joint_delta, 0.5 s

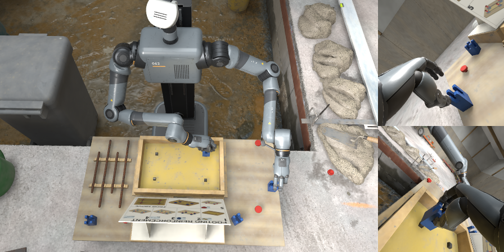R joints 35 22 -58 114 49 -52 -17, 420 177 275, 15 29 -94, -4 96 29, 29, tips 16 22 123, 25 68 124, 6 68 124, -14 43 56. L joints -9 63 -1 102 47 -27 8, 584 508 278, 40 9 -91, -91 13 -39, 58, tips 16 -10 123, 27 -84 125, 6 -84 124, -13 -41 66. Torso joints 584. Base. Camera 966 120 1609, -45 -2 -89, -3 100 -1

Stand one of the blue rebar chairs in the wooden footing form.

R488496481471490525482485t502520495i499492498m500492497r500500500 L500500500500500500500501t500500500i500500500m500500500r500500500 B500500500
